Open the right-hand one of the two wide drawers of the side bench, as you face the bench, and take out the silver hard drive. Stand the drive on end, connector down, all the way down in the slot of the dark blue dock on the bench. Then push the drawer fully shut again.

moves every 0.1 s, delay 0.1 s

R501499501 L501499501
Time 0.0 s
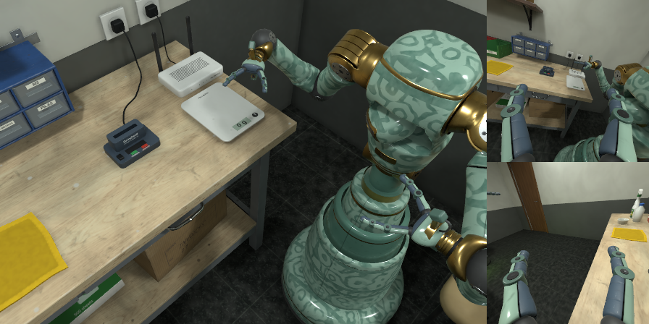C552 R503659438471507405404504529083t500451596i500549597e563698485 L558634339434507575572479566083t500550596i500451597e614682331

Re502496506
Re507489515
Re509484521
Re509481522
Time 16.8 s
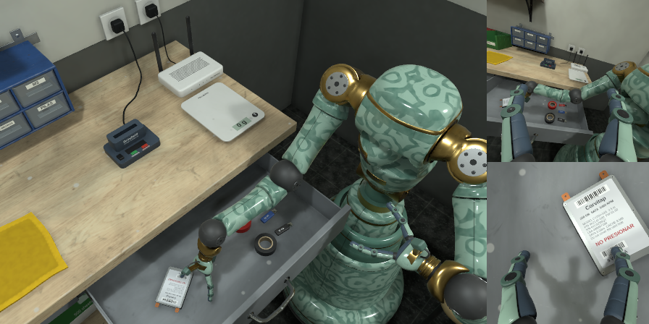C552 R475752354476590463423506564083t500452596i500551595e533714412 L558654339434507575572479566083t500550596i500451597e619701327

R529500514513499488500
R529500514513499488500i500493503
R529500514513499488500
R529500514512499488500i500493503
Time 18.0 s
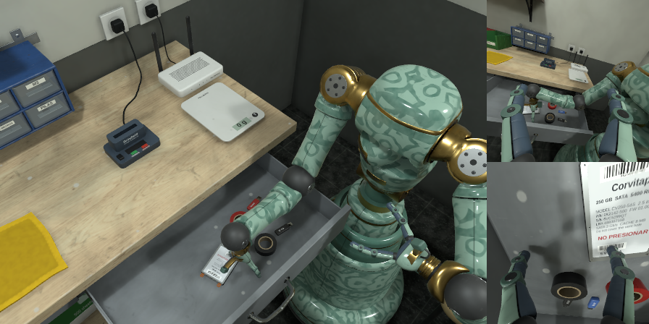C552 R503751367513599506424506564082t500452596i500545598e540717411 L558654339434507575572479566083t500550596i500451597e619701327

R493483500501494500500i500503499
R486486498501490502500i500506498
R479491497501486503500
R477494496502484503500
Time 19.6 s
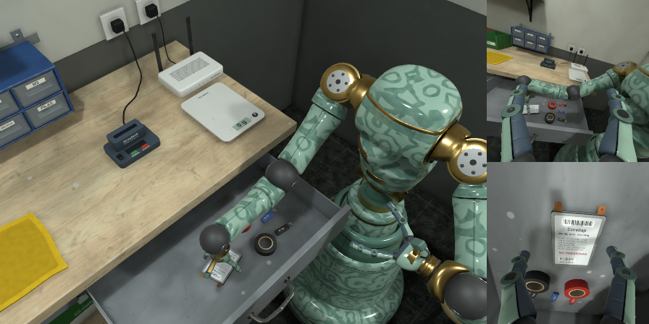C552 R488747365506599513410500543083t500452596i500547597e528707407 L558654339434507575572479566083t500550596i500451597e619701327

R495518506499509500500
R498515504500505500500t500504500i500495500
R500510503500502500500t500505500
R500505502t500505500
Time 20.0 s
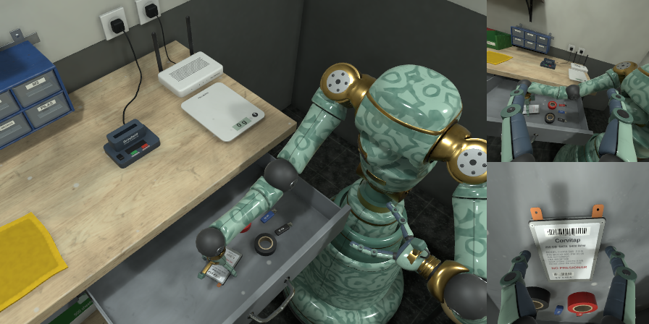C552 R486754367507599512414500551078t500455597i500544597e527706407 L558654339434507575572479566083t500550596i500451597e619701327

R501502502t500504500i500496500
Rt500503500i500496500
Rt500503500i500495500
Rt500503500i500495500
Rt500503500i500494500
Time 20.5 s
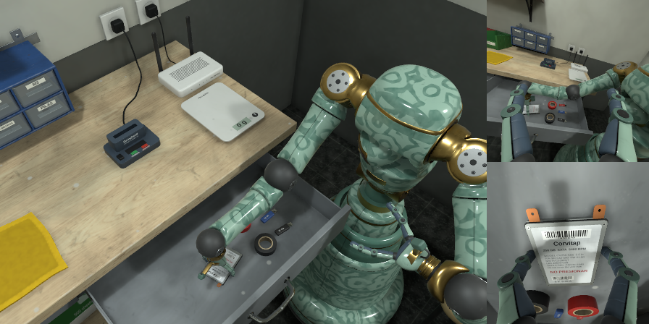C552 R486755367507599512414500551068t500461596i500539596e527707407 L558654339434507575572479566083t500550596i500451597e619701327

Rt500503500i500494500
Rt500499500i500497501
Rt500518500i500471498
Rt500536494i500449483
Rt500546484i500441465
hold
Rt500546482i500442463
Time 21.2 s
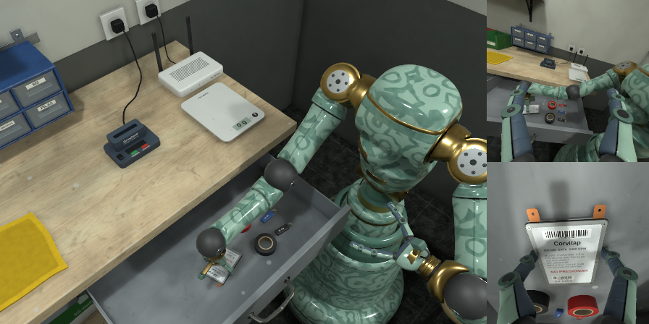C552 R486755367507599512414500551063t500463597i500537597e527707407 L558654339434507575572479566083t500550596i500451597e619701327

hold
R501496501t500545482
R500491501
R499483502499502502500
R499474502498504504500
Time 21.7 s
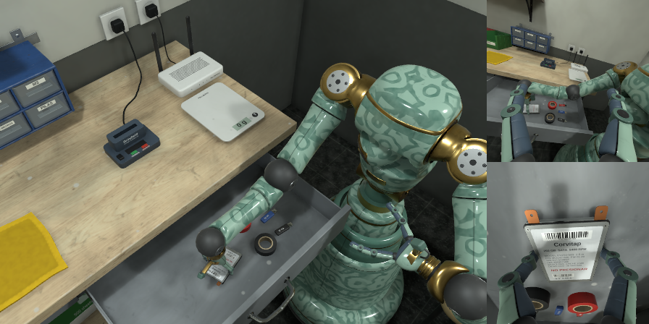C552 R486751367506599511415499552063t500463597i500537597e527707408 L558654339434507575572479566083t500550596i500451597e619701327

R497464503496508507500
R493457503495512511500
R491453504493517515500
R489450505491520518500
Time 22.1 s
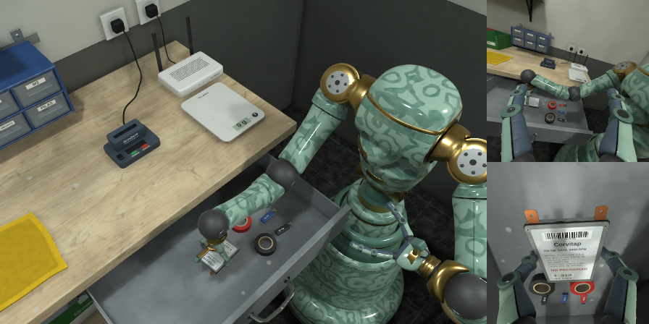C552 R483733368491600504426491567063t500463597i500537597e529710410 L558654339434507575572479566083t500550596i500451597e619701327

R486451510492520519500e495500504
R483455515494519520500e491498506
R478460522496517520500
R474464529498516520500
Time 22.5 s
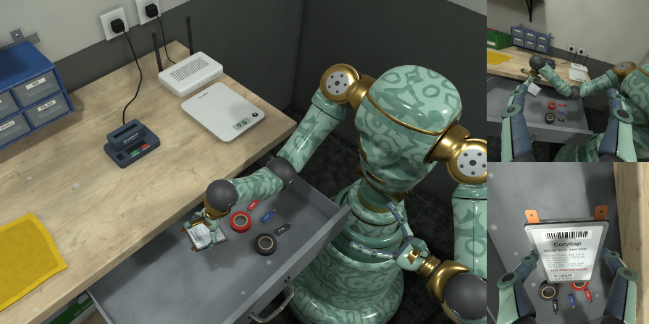C552 R474714374462593501453480586063t500463597i500537597e526709413 L558654339434507575572479566083t500550596i500451597e619701327

R471467534500515520500
R470470538502514520500
R469471539502515519500
R469472539502515519500
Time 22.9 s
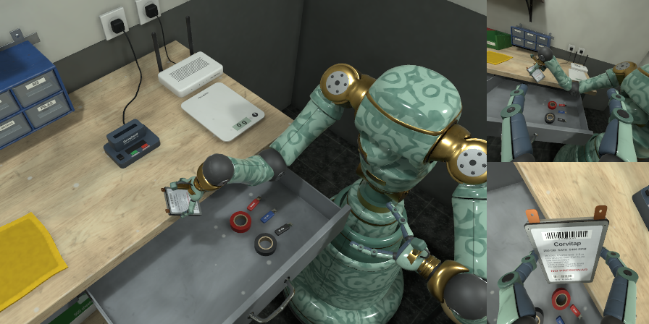C552 R461700390438577513482469593063t500463597i500537597e520708420 L558654339434507575572479566083t500550596i500451597e619701327

R471475539502516520500e486494521
R472478540501517520500
R473482539500519520500
R475485539500520520500
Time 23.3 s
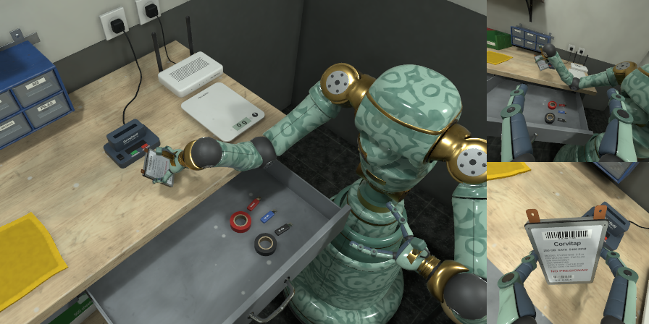C552 R447690407424556533517467593063t500463597i500537597e514706428 L558654339434507575572479566083t500550596i500451597e619701327

R476486539500521520500
R476487539500521519500
R476488539499521519500e489489510
R475489538499520519500e488486510
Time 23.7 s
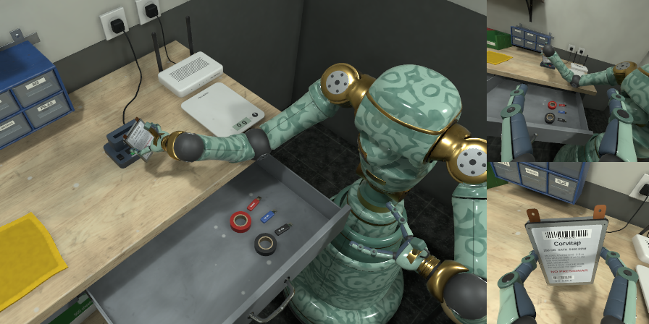C552 R436684425425533558554478582063t500463597i500537597e511703434 L558654339434507575572479566083t500550596i500451597e619701327

R475492537499516518500
R475496535499512515500
R477501530499507512500
R481504523499503509500
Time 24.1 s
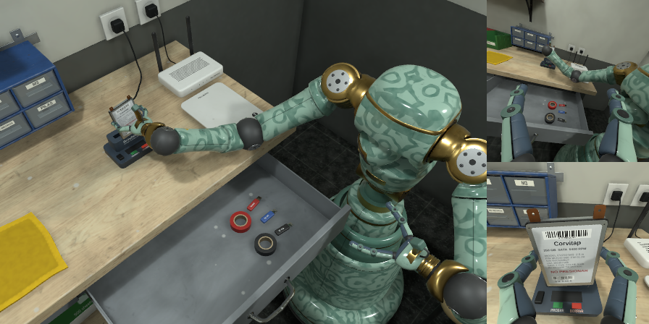C552 R425683440432517571571494570063t500463597i500537597e507698437 L558654339434507575572479566083t500550596i500451597e619701327

R487504516499501506500
R492503510499500504500
R497501505
hold
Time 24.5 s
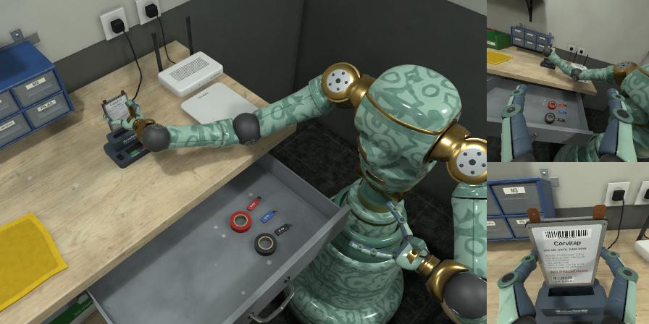C552 R420684445431514572572500569063t500463597i500537597e506696439 L558654339434507575572479566083t500550596i500451597e619701327

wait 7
R502498500
hold
hold
hold
R502499500
R503501500
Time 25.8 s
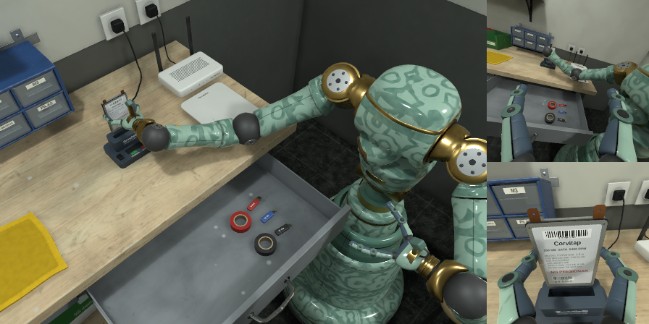C552 R420684445431514571572499569063t500463597i500537597e506696439 L558654339434507575572479566083t500550596i500451597e619701327

R503503499501501501500
R503503499
R503503499
R504503500
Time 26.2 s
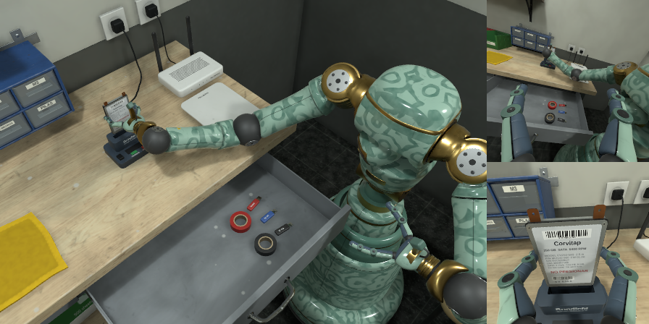C552 R421686444432513572573499569063t500463597i500537597e506697439 L558654339434507575572479566083t500550596i500451597e619701327

R503504500
R502504500
R502504501
R502504501
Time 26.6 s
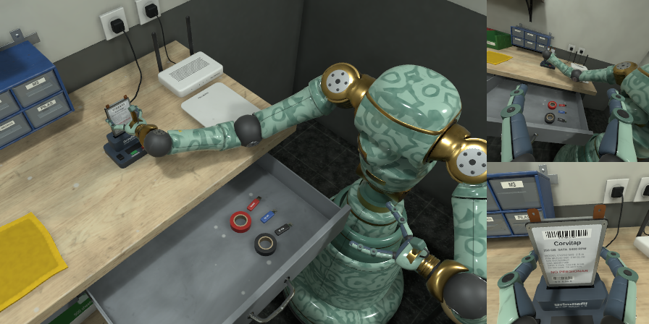C552 R422688444432513572573499569063t500463597i500537597e507698439 L558654339434507575572479566083t500550596i500451597e619701327

R501504500
R501505500
R501504501
R502504501
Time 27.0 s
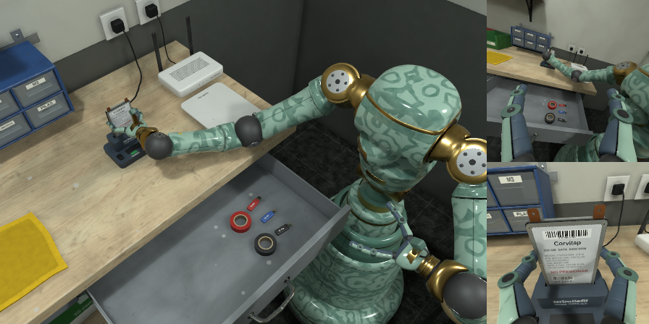C552 R422691444432513572573499569063t500463597i500537597e507699439 L558654339434507575572479566083t500550596i500451597e619701327

R502504500
R502505500
R501505501
R501504501
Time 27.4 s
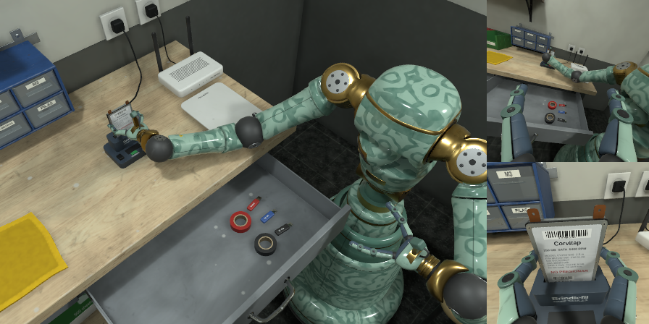C552 R422693444432513572573499569063t500463597i500537597e508700439 L558654339434507575572479566083t500550596i500451597e619701327

R502504500
R502504500
R501504501
R501504501
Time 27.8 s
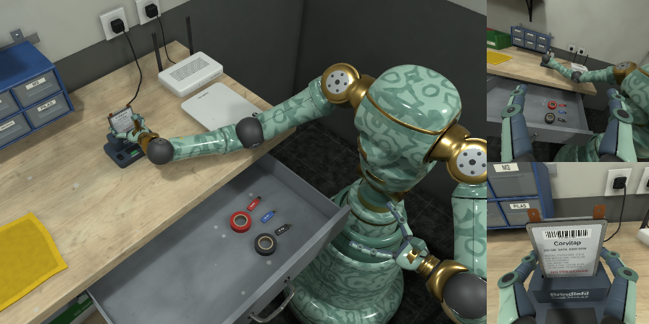C552 R422695444432513572573499569063t500463597i500537597e508700439 L558654339434507575572479566083t500550596i500451597e619701327

R502504500
R502504500
R501505500
R501505501
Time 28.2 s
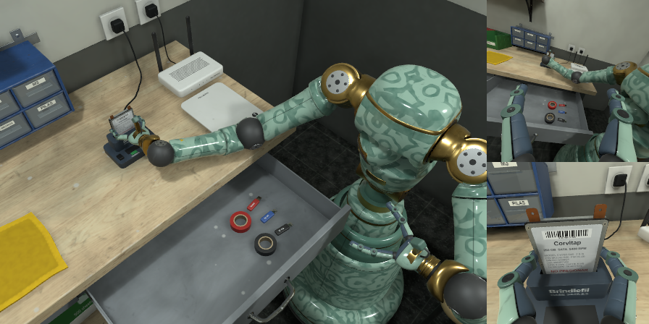C552 R422697444432512572573500569063t500463597i500537597e508701439 L558654339434507575572479566083t500550596i500451597e619701327

R501499501
hold
hold
hold
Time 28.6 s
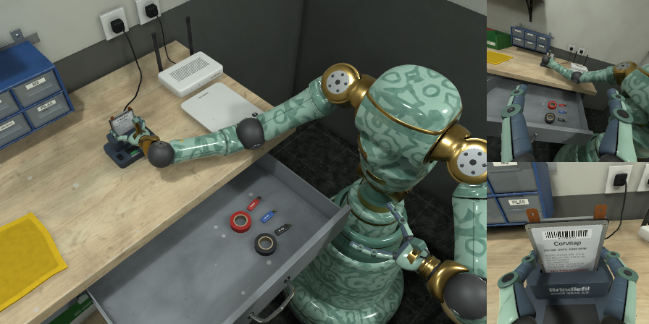C552 R422697444432512572573499569063t500463597i500537597e508701439 L558654339434507575572479566083t500550596i500451597e619701327

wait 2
Rt500542487i500445472
Rt500519499i500469495
Rt500499500i500501500
Rt500497500i500503500
Rt500496500i500505500
Rt500489499i500511500
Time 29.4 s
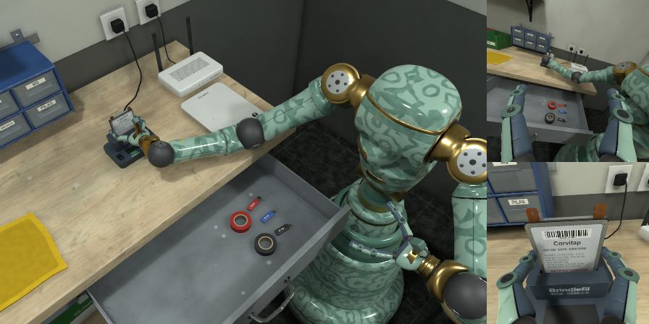C552 R422698444432513572573499569069t500460596i500540596e508701439 L558654339434507575572479566083t500550596i500451597e619701327

Rt500491499i500509500
Rt500496500i500503500
hold
R503498499
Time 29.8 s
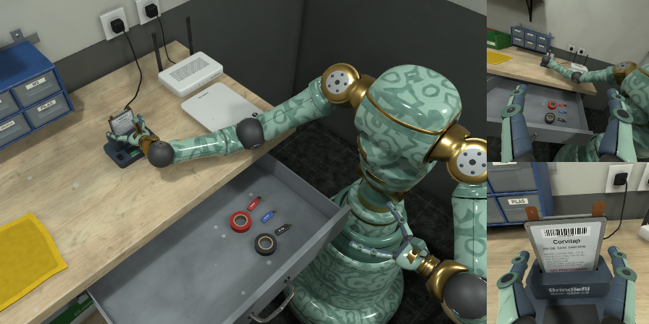C552 R422698444432513572573499569083t500452596i500548597e508701439 L558654339434507575572479566083t500550596i500451597e619701327

R505497496i500499500
R510495490t500501500
R514492484500499499500
R518490475501497496500
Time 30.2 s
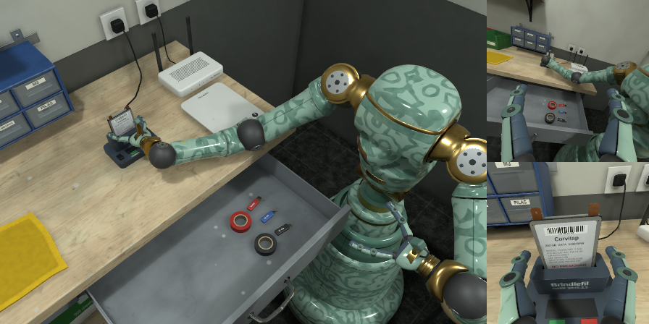C552 R424696441432513572573499569082t500453596i500546597e510703437 L558654339434507575572479566083t500550596i500451597e619701327

R521488466503494493500t500502500i500496500
R522487458505491490500t500512500i500488500
R523488453506488487500t500512500i500488500
R526492452506486486500t500510500i500489500
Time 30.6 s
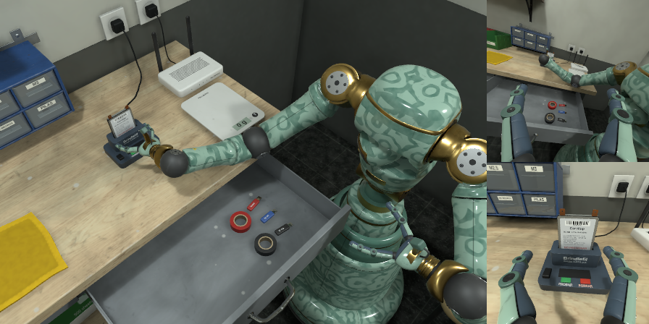C552 R433692424426518565564487576068t500460597i500539597e513705431 L558654339434507575572479566083t500550596i500451597e619701327

R529495452507486486500t500506500i500489500e508503482
R532500453508485486500t500505500i500488500e509504484
R535505455508484487500t500504500i500488500
R538508457508484489500t500505500i500495500
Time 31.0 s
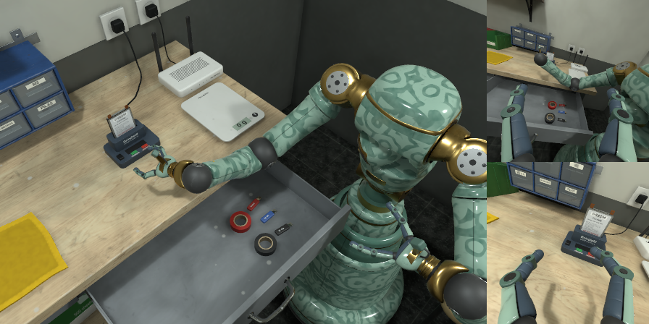C552 R446691402418528550540466585046t500469597i500526597e518708424 L558654339434507575572479566083t500550596i500451597e619701327

R539509457508484489500t500507500i500495500
R539510457508484489500t500508500
R538510457508484489500t500502499i500496499e514502481
R539510458508485489500t500514496i500477492e519502478
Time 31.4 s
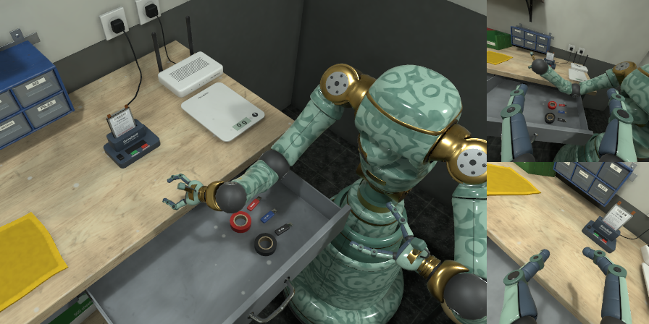C552 R463696382413538533511451586033t500477597i500520597e525711416 L558654339434507575572479566083t500550596i500451597e619701327

R540510460508485490500t500505499i500493498e526504475
R542512462507485492500t500501501i500504501e533506476
R544514465506486493500t500496502e532506481
R546515468506486494500
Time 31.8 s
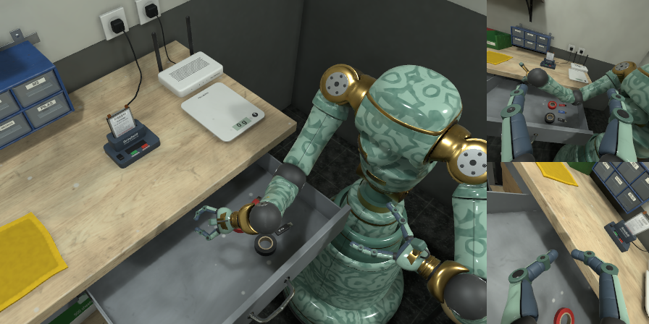C552 R481701364413547518485441579021t500482596i500513595e539714406 L558654339434507575572479566083t500550596i500451597e619701327

R546516470506487496500
R547517471506487496500
R547517471505487496500e519500492
R546517471505487496500e516498492
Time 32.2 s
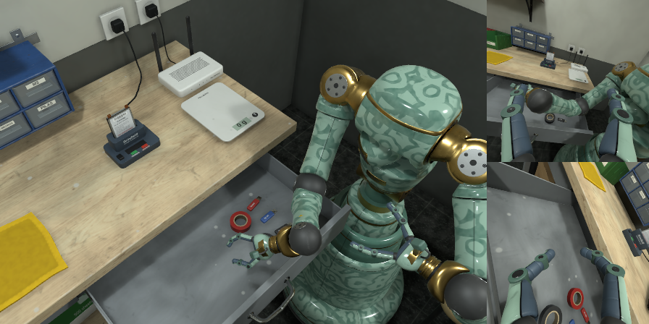C552 R502709350415552505465436568028t500480596i500519597e549715403 L558654339434507575572479566083t500550596i500451597e619701327

R544518472505488496500
R539523477505491496500
R533527482504493496500e515497493
R525532488502497495500e505497495
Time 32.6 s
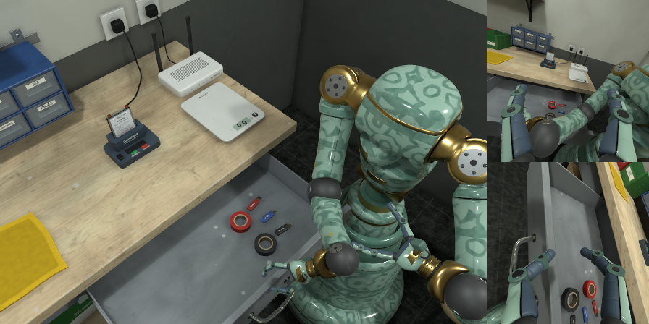C552 R520719338418557496451433556028t500480596i500519597e557714399 L558654339434507575572479566083t500550596i500451597e619701327

R517537493502501495500e501497496
R512535496501502496500e500496496
R510530498501503497500e500496495
R507523500e500496495
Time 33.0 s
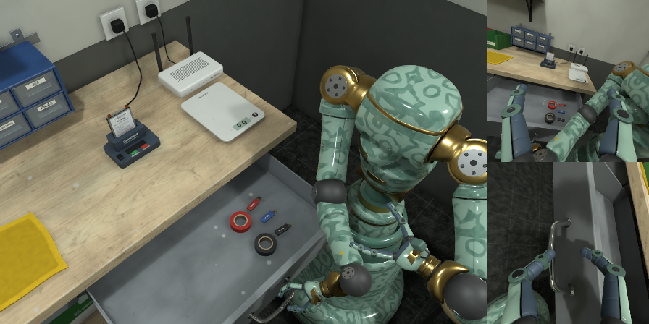C552 R528734334421562498447435555028t500480596i500519597e558713398 L558654339434507575572479566083t500550596i500451597e619701327

R504514500500501498500e500497497
R501506501e500497498
Re500498498
R500499502
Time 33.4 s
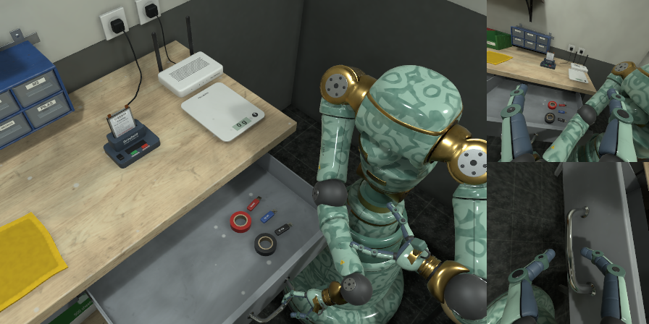C552 R529740334423564499447436555028t500480596i500519597e558713397 L558654339434507575572479566083t500550596i500451597e619701327

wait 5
R499499502
hold
hold
hold
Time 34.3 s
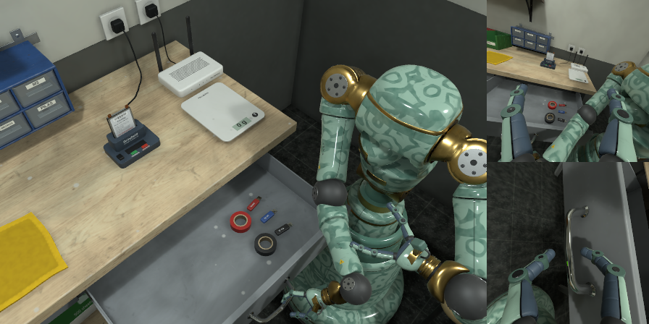C552 R529740334423564499447436555028t500480596i500519597e558713398 L558654339434507575572479566083t500550596i500451597e619701327

R497501501
R493505501
R487509501
R482513502
R479515505501502499500
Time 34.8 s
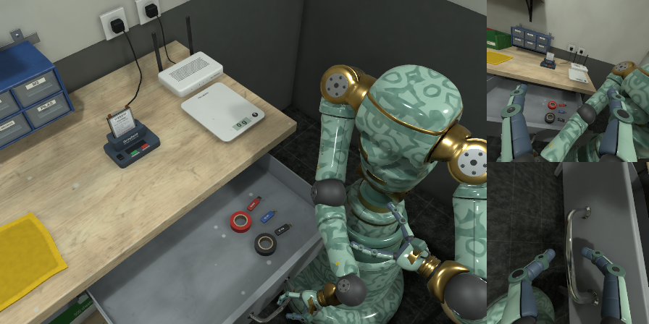C552 R525743334423563499447436555028t500480596i500519597e556712398 L558654339434507575572479566083t500550596i500451597e619701327

R477514509502503498500
R475509516504505496500
R474505524507507494500
R469503533509510492500i500507502
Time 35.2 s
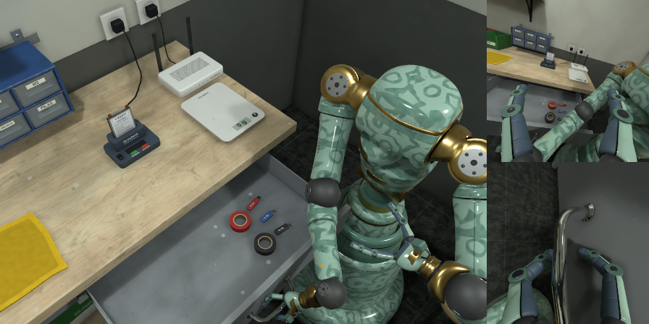C552 R515748338426567507447435555021t500480596i500512595e551712399 L559654339434507575572479566083t500550596i500451597e619701327

R467501537509511491500i500509502
R467500540510512491500i500511502
R467500541510512492500i500511502
R466499542509510494500i500512502e476501514
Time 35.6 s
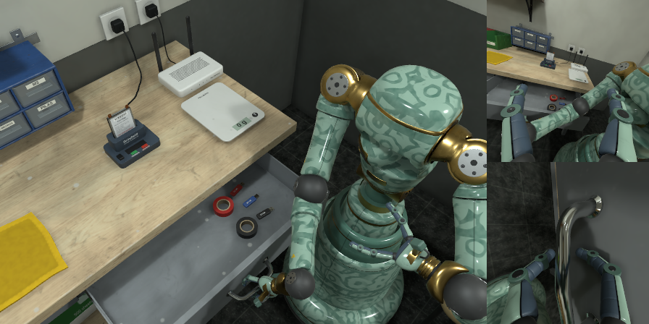C552 R502749354437573529448434554022t500480596i500514596e543713403 L558654339434507575572479566083t500550596i500451597e619701327

R465499542508507497500i500513501e476502518
R464499542507504501500i500514501e479503521
R464499541507502503500i500514501e481503523
R463499541506501505500i500515501
